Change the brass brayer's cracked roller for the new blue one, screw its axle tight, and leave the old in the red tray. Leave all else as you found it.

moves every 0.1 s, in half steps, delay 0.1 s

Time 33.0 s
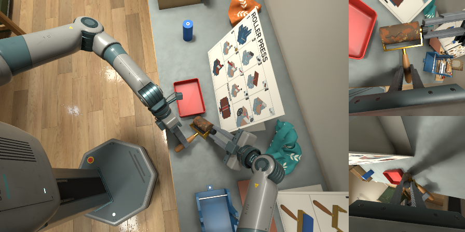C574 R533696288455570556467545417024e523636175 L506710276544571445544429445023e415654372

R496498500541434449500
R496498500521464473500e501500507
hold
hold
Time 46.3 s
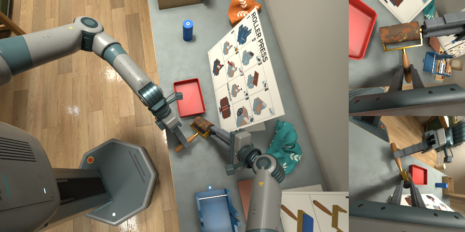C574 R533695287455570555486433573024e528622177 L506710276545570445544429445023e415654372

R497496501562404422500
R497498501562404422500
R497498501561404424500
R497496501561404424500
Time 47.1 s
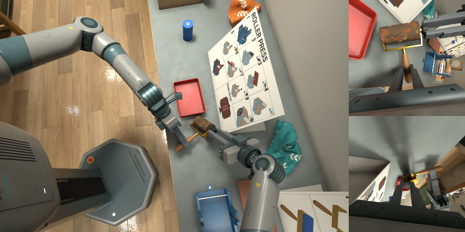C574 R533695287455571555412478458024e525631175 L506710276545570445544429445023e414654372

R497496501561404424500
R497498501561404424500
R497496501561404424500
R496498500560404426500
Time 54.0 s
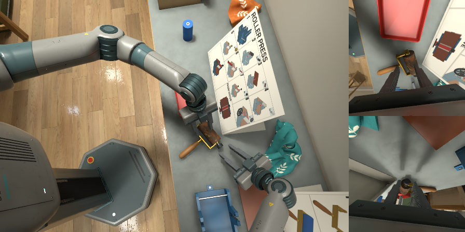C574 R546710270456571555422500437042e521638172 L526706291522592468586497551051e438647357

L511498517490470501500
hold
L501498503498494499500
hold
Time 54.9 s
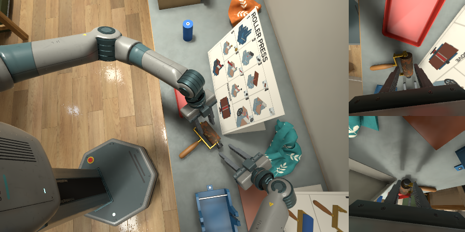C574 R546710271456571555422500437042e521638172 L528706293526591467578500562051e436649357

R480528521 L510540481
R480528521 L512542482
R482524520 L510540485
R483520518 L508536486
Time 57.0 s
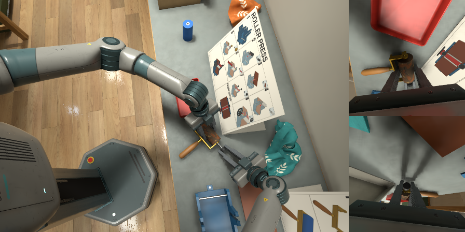C574 R547717269456570555422500437024e520642174 L531717289526591467578500562047e438654350

R548498437
R548496437
R548496437
R542496443
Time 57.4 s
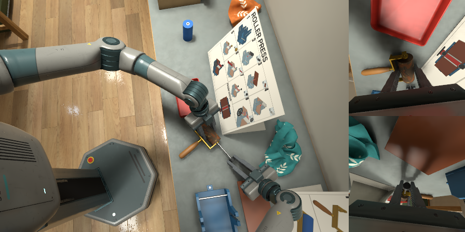C574 R554717260455570555422500437024e520641173 L531717289526591467578500562047e438654351

R535498453
R521498470
hold
hold
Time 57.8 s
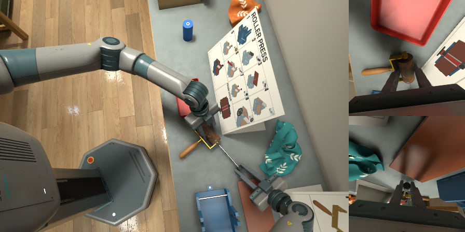C574 R560717252456570555422500437024e521640174 L531717289526591467578500562047e438654351

hold
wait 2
L497480501e506486506
L497462501
L498438499
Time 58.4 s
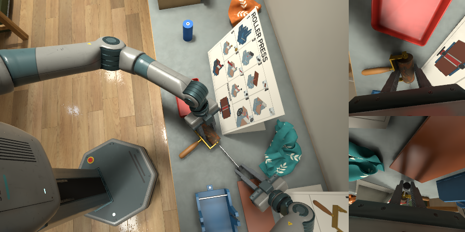C574 R561717252456571555422500437024e521640174 L531715289526591467578500563047e439652352

L496424500
L494410506498502499500
L487404520498506499500
L471424555500520500500e486458551
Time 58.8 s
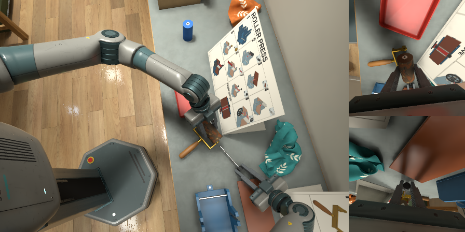C574 R561717252456571555422500437024e521640174 L531701290526591467579500562047e440647355

L451450592500532500500e465462570
L436476620500542500500e448468579
L432486631498546499500
L428492634500548500500
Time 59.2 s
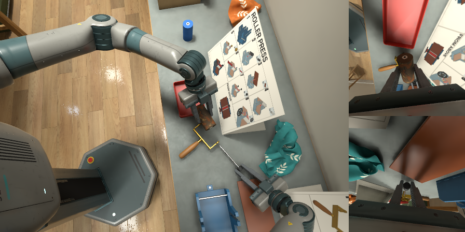C574 R561717252456571555422500437024e521640174 L523695304520591463588500547047e435642364

L430498630499546502500
L438512614499540502500
L451528592499532502500
L467544557500520500500
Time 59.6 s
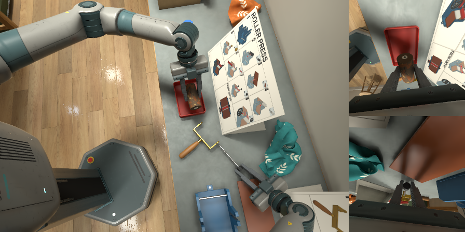C574 R561717252456571555422500437024e521640174 L512697327509590458598500521047e423639376

L483548527
L493536508
L497518501
hold
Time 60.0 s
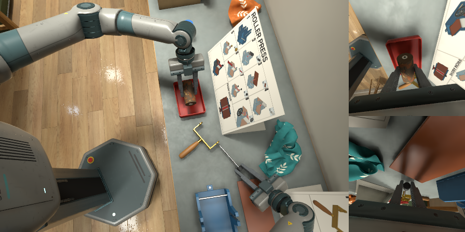C574 R561717252456571555422500437024e521640174 L510703330507591458599500517047e421642376

hold
hold
L501514503
L504532505
L505546503500498500500
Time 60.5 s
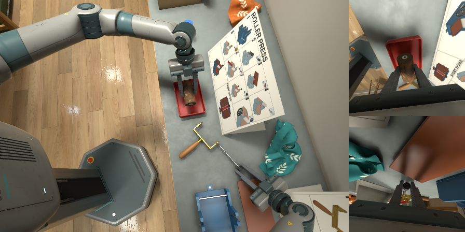C574 R561717252456571555422500437024e521640174 L510704330507591458599500517047e421642376

L502548501e506516485
L499544502e504514488
L496536503
L497522501
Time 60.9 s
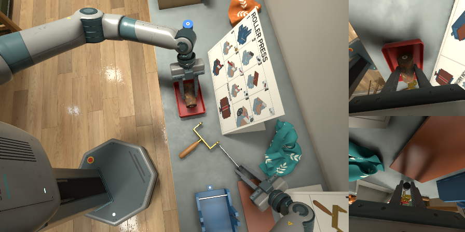C574 R561717252456571555422500437024e521640174 L511713330507591458598500517047e422646373

hold
L497500501
hold
hold
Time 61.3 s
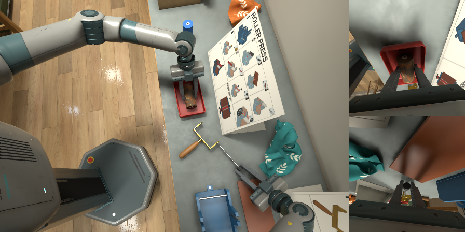C574 R561717252456571555422500437024e521640174 L511716331507591458598500517047e422646373

L497498501500500500515
hold
hold
hold
L498484499
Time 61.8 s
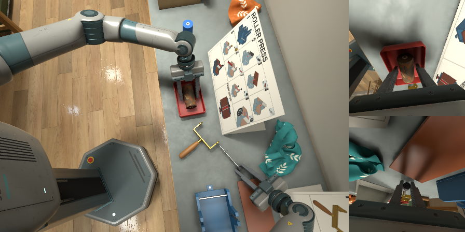C574 R561717252456571555422500437024e521640174 L511716331507591458598500518062e422646373

L498456499
L498422499
L497392501
L495384518508504498503
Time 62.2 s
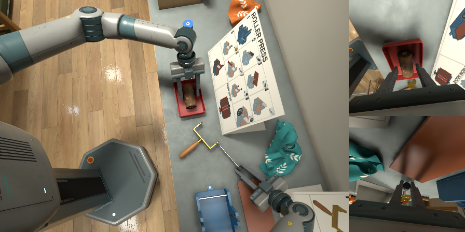C574 R561717252456571555422500437024e521640174 L511708330507591458598500518062e422644374

L491398550523512494500
L488432586541520492503e506428531
L485468612554524493500
L485490626560528489504
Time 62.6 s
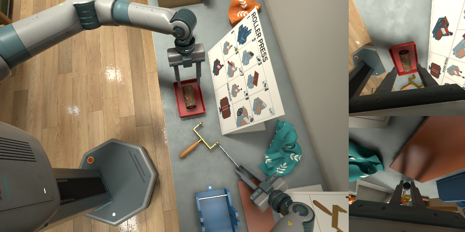C574 R561717252456571555422500437024e521640174 L510692340508596472599495510068e422634380

L484500635565528489500
L486502636565530489503
L486500636565528489500
L487500634566530488503e473476524
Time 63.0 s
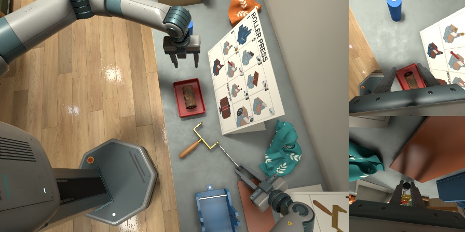C574 R561717252456571555422500437024e521640174 L508693362512599507599489490075e419626385

L489496635566528488500e466478525
L490496633566530488504e464484524
L489494630566528488500e461492522
L489494621563528488500
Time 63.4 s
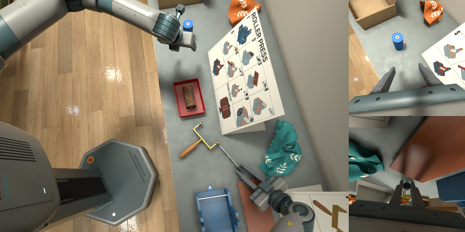C574 R561717252456571555422500437024e521640174 L506693388525586544594490466082e411622390

L491492609556524489500
L492492591548520492503
L492494573538516493500
L494494549525512495500
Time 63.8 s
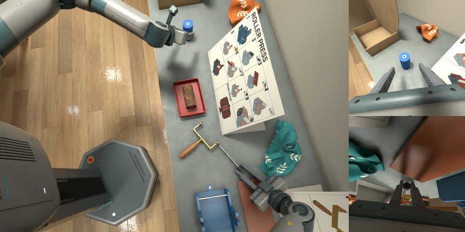C574 R561717252456571555422500437024e521640174 L505692404536569563588498453085e404623393

L497496526515506497500
hold
hold
L498498499500500500500
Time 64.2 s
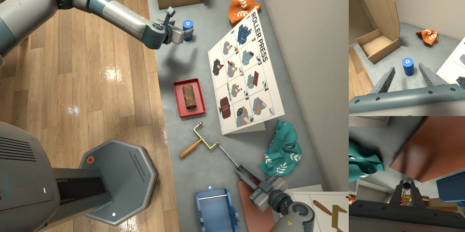C574 R561717252456571555422500437024e521640174 L505691408538564567587500450085e403624393

hold
L497500501
L501518503
L508540507500500500495e516518488
L514556512e523524483
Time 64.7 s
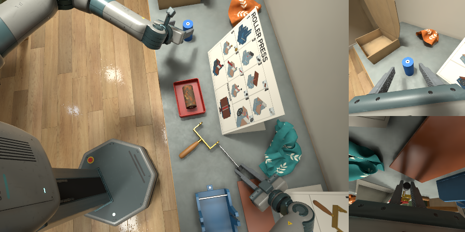C574 R560717252456571555422500437024e521640174 L505694408538564566587500450079e403625393

L518558521500500500492
L519552528
L519550533500500500495
L516544534
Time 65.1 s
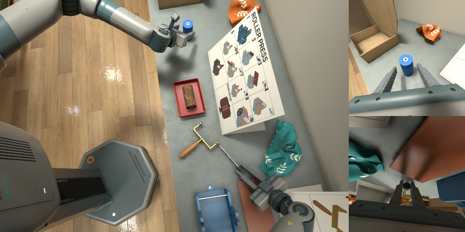C574 R561717252456571555422500437024e521640174 L509704413538565567587500451066e407629390

L516536529
L509522521
L504510509
hold
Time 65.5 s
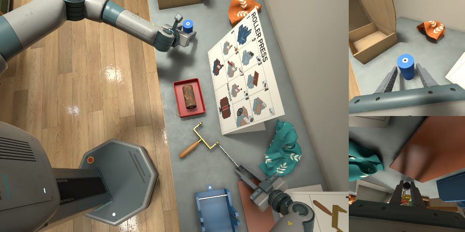C574 R561717252456571555422500437024e521640174 L511709417538565566587500451066e409632388

hold
L498498499501500498460
L498498499501500498460
L498498499500500500460
L497498501500500500490
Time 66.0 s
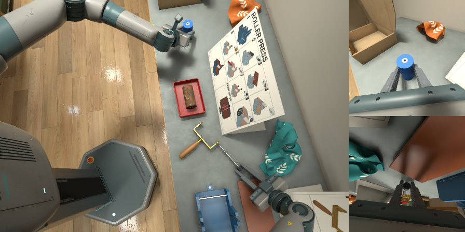C574 R561717252456571555422500437024e521640174 L511709417538564567587500450047e408632388

L497498501500500500490
L497498501500500500490
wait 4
L497474501e503484504
L497448496498500499500e503470511
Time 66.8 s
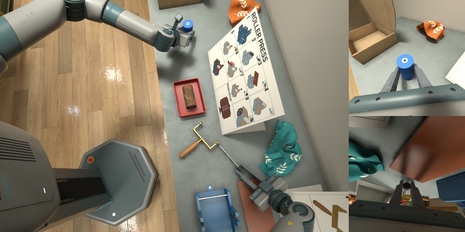C574 R561717252456571555422500437024e521640174 L511709417538564566587500450047e408631388

L501428473490496497500
L504430443479488498500
L510452401462480498500
L517476366449472498500e548494478
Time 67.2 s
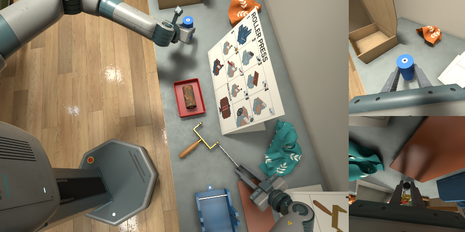C574 R560717252456571555422500437024e521640174 L511699412536569563589496454047e408626390

L520494340438468496500e555506470
L523500331437466495500e555512466
L520502327435466494500e551520464
L520502327435466494500e545526463
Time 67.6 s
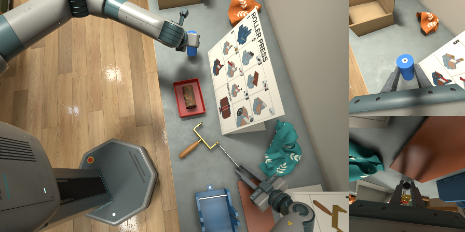C574 R561717252456571555422500437024e521640174 L515698386528586542595481475047e415626387

L521500325435466494500e541532461
L523498326432466495500e537538461
L525496327432466495500e533544459
L525494327433466493500e526548460
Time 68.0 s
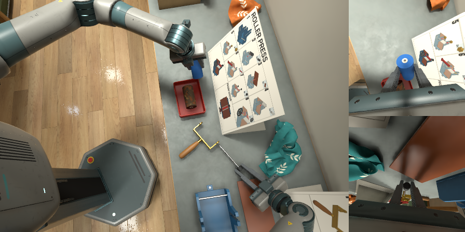C574 R561717252456571555422500437024e521640174 L520698354526596509596474507047e423633380

L526494325435466494500e522556455
L525492327435466494500e518560453
L527490328435466494500e513566450
L528488331435466494500e507570449
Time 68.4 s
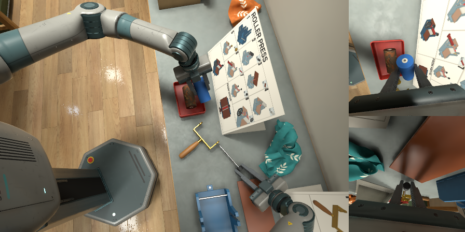C574 R561717252456571555422500437024e521640174 L525697325530593478591479535047e426642372

L528488331433466493500e501576444
L527490335435468494500
L524504358444472495500
L518524387454476496500
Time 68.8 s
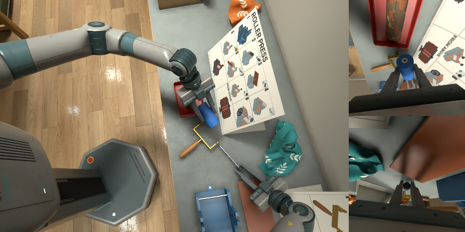C574 R561717252456571555422500437024e521639174 L530697297539579453582494557047e426655362

L510542431471484496500
L505550466
L500538491
L496520498
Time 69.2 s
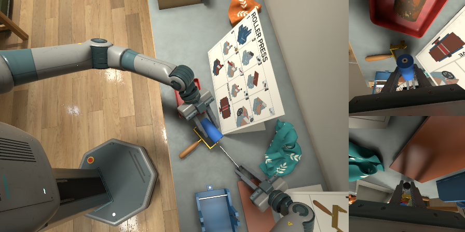C574 R561717252456571555422500437024e521640174 L532703288544572446578500563047e424663357

hold
hold
hold
hold
L497498501
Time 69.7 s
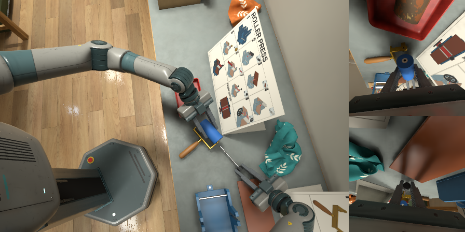C574 R561717252456571555422500437024e521640174 L532705288544572446578500563047e423664356

L496504503
L496508503
L496510503
L496508503
L493504505
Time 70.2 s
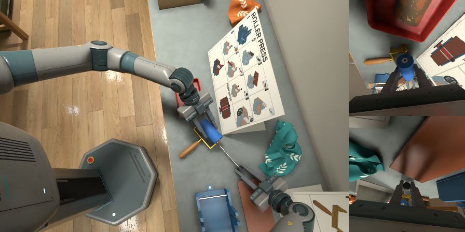C574 R561717252456571555422500437024e521640174 L532707288544572446578500563047e423665356

L493502505
L493504505502500501500
L496508503
L497512501504500502500
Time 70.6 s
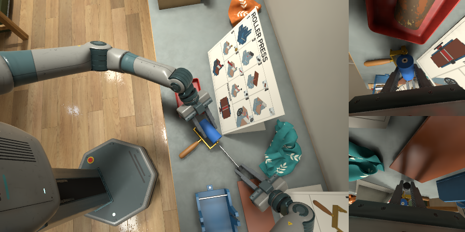C574 R561717252456571555422500437024e521640174 L531708289544572446578500563047e422665356

L498512499504500505500
L499512497504500505500
L499510497505500503500
L498510499505500503500
